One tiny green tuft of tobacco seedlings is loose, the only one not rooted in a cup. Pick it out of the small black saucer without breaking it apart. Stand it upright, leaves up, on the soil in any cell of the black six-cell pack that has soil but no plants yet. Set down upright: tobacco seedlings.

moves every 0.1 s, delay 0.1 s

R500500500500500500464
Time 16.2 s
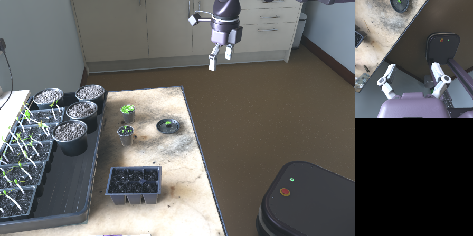C537 R530588420500600500560500580070e554539427

R496500501500498500500
R490500504501494499500
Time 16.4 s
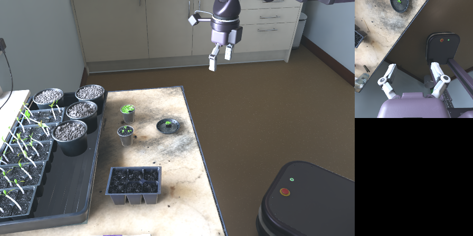C537 R529588420500600500559500580060e554539427

R482500507502489499500
R475500508503485499500
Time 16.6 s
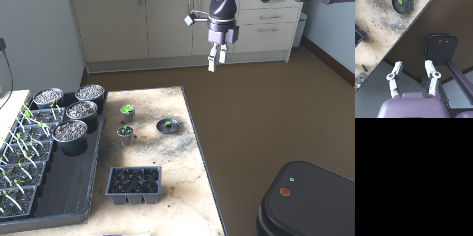C537 R527588421501600501555499583041e552539427

R471500509503483498500
R470500510503483498500
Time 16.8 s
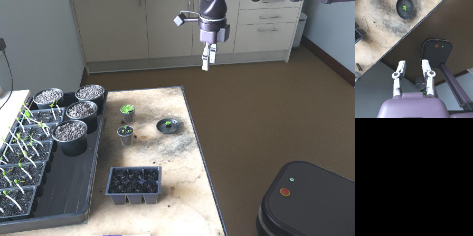C537 R521588423501600503544496589034e547539427

R470500510504483499500
R471499510504482499500
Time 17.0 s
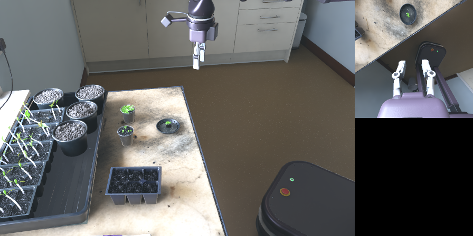C537 R513588426502600507529493595034e536539428

R471499510504482499500
R470499510504483500500
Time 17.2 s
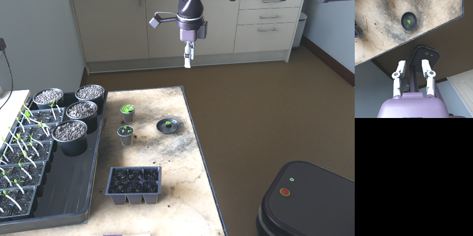C537 R508588427502600509519491598034e533539428

R474499508503485500500
R481499507502488500500
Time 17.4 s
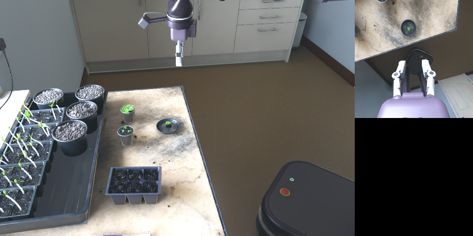C537 R500588430501599512504487599034e525539429

R489499504502493500500
R496500502
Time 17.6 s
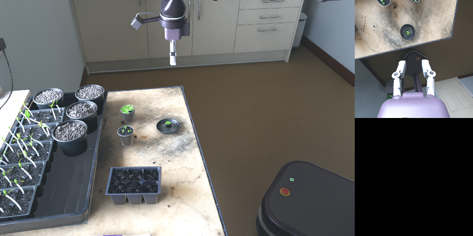C537 R498588431500599514498486599034e523539429

hold
R500500500500500501500
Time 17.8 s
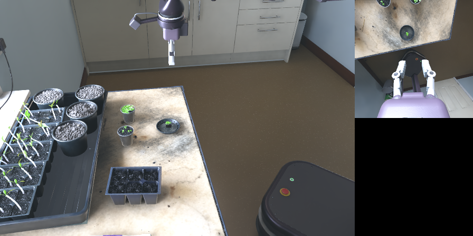C537 R498588431500599514498486599034e522539429

hold
hold
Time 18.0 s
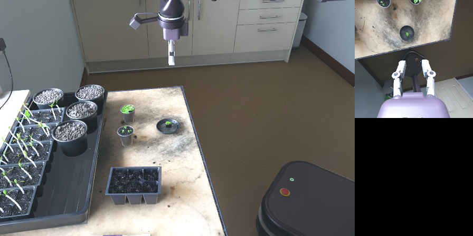C537 R498588431499599514497486599034e523539429

R500501500
R500505500e500505501
R500511500e499511501
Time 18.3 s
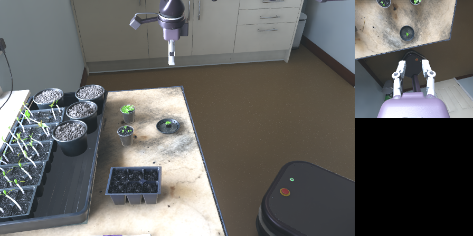C537 R498588431499599514497486599034e523540429

R500517500e499517501
R500522500e499520501
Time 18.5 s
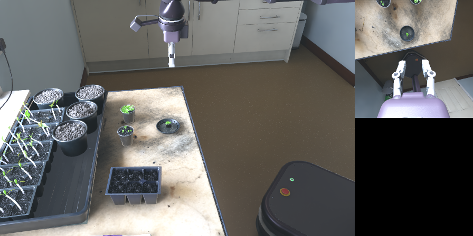C537 R498591431499599514498486599034e523544429

R500527500e499522501
R500529500e499522502
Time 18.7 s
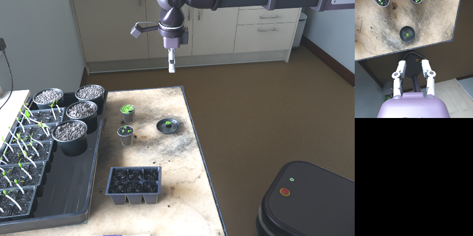C537 R498596431499599514498486599034e523549429

R500528500e499522501
R500528500e499522501
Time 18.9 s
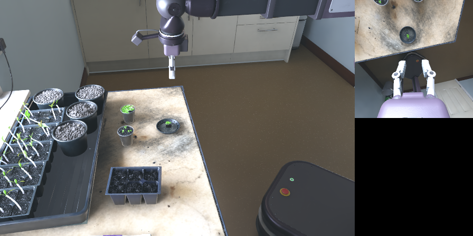C537 R498601431499599513498486599034e523554430

R500528500e499522501
R500529500e499522501
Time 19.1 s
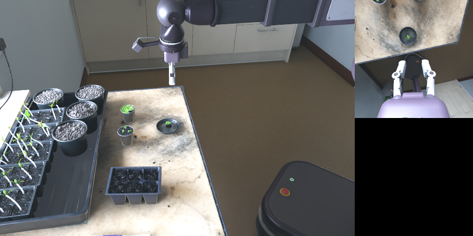C537 R498606431499599514498486599034e523559430

R500529500e499522501
R500528500e499522501
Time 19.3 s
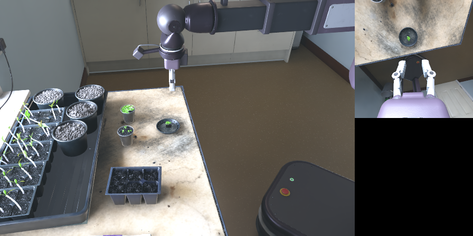C537 R498611431499599513498487599034e523564430

R500529500e499522501
R500528500e499522500
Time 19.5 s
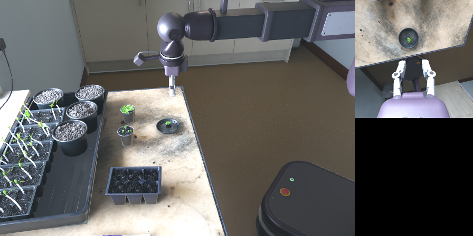C537 R498615431499599513498487599034e523566430

R500528500e499522500
R500528500e499522501
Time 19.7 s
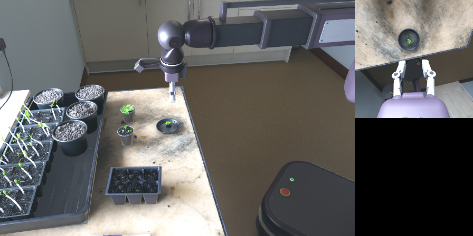C537 R498621431499599514498486599034e523574430

R500528500e499522501
R500528500e499522501
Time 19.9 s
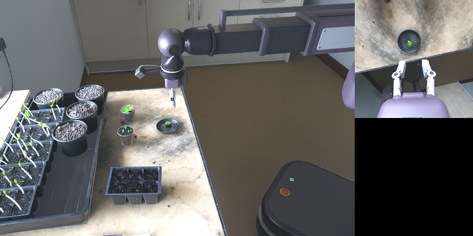C537 R498625431499599514498486599034e523576430

R500526500e499522500
R500521500e499521499
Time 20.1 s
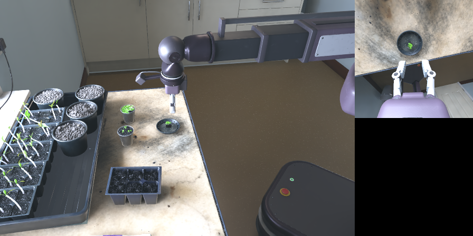C537 R498631431499599514498486599034e523584429

R500514500e499515500
R500506501e499506500
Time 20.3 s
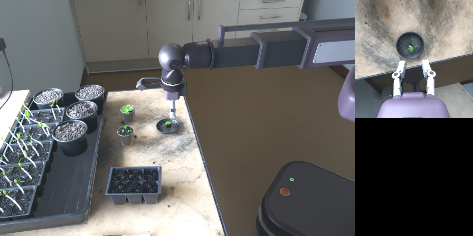C537 R498634431499599514498486599034e523586429

hold
hold
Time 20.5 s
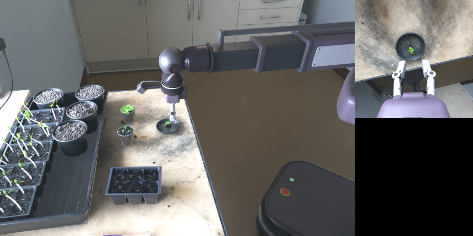C537 R498636431499599514498486599034e523588429

hold
R499500499500502500484
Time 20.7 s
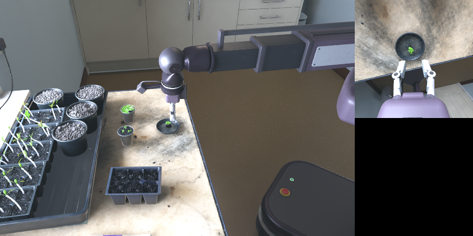C537 R498636431499599514498486599034e523588429

R499500499500505500500
R499500499500508500500
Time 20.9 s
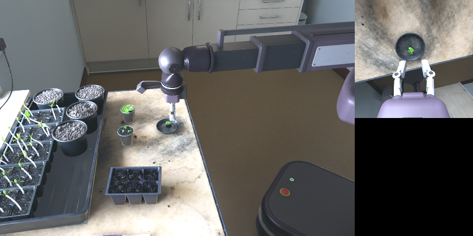C537 R497636431500599514500486599028e523588429

R499500500500510500500
R499500500500508500500
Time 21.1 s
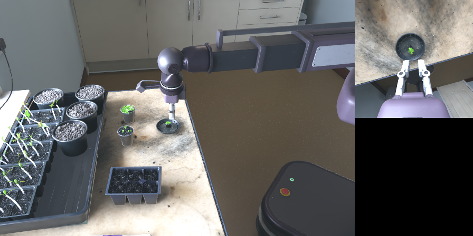C537 R497636431500599514506486599018e522588429

R499500500500506500500
hold
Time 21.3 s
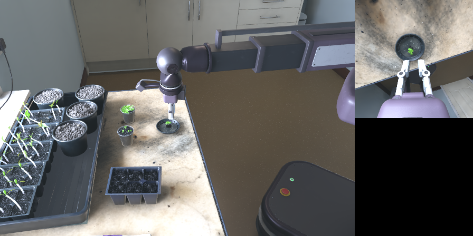C537 R497636431501599514513486598018e521588429

hold
hold
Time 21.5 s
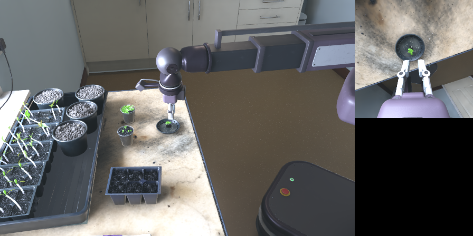C537 R497636431502599514514486598018e521588429

R500502500
R500509500e499509500
R499517500e499517500
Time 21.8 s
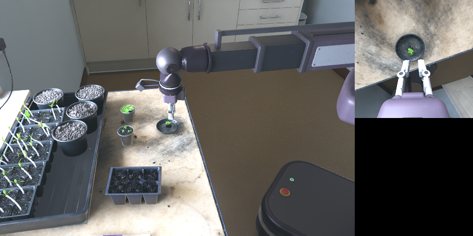C537 R497636431502599514514486598018e521588429

R499522500e499521501
R500521500e499521500
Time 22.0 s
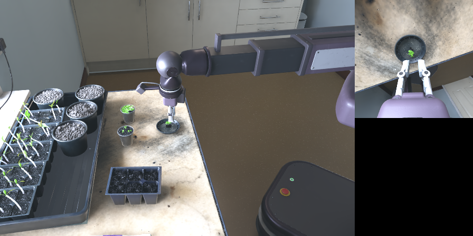C537 R497641431502599514514486598018e521594429

R500516500e500516500
hold
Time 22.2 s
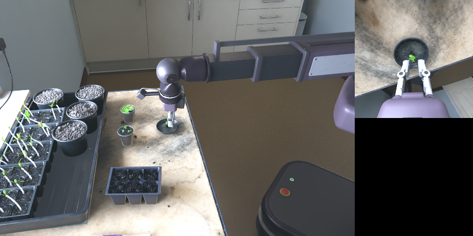C537 R497645431502599514514486598018e521596429

hold
hold
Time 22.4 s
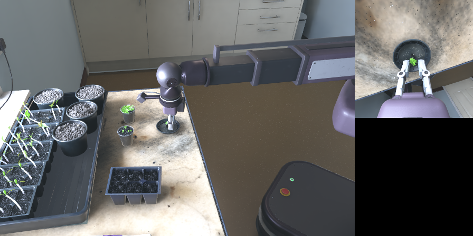C537 R497647431502599514514486598018e521598429

hold
hold
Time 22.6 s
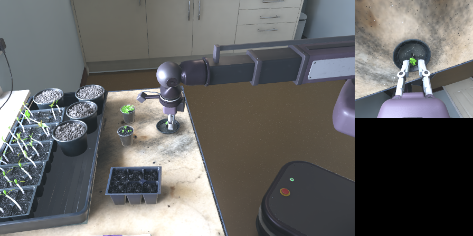C537 R497646431502599514514486598018e521598429

R501500500
hold
hold
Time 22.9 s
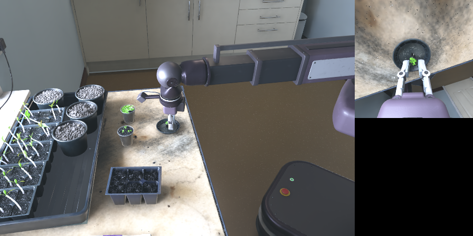C537 R497646431502599514514486598018e521598429

hold
R500500500500500500489
hold
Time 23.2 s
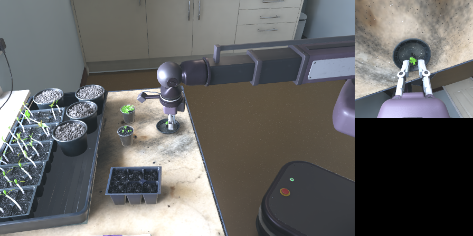C537 R497646431502599514514486598017e521598429

hold
hold
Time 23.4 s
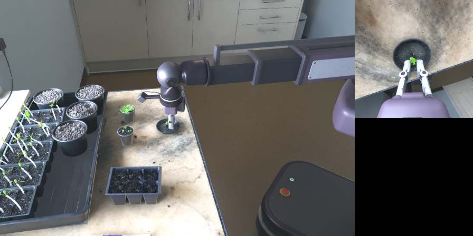C537 R497646431502599514514486598005e521598429

hold
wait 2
R500498500
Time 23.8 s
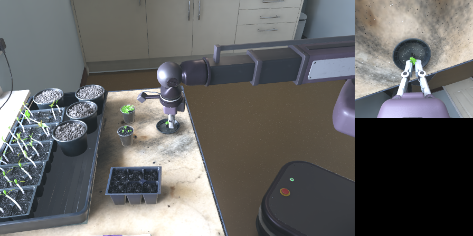C537 R497646431502599514514486598005e521598429

R500491500e499491501
R500483500e499483501
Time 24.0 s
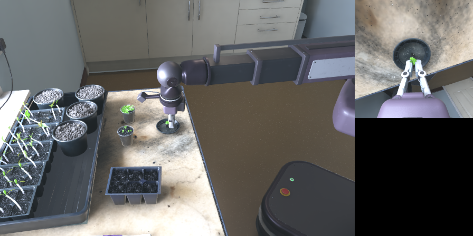C537 R497646431502599514514486598005e521598429

R500476500e499479500
R500472500e499478500
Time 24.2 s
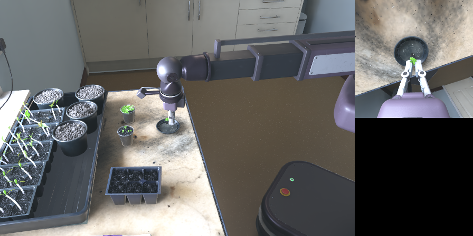C537 R497640431502599514514486598005e521592429

R500472500e499478500
R500472500e499478500
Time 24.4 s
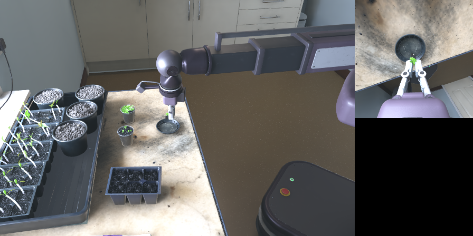C537 R497635431502599515514485598005e521587429

R500476500e499478501
R500483500e499483502
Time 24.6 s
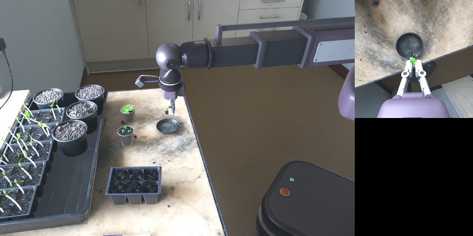C537 R497631431502599515514485598005e521584429

hold
hold
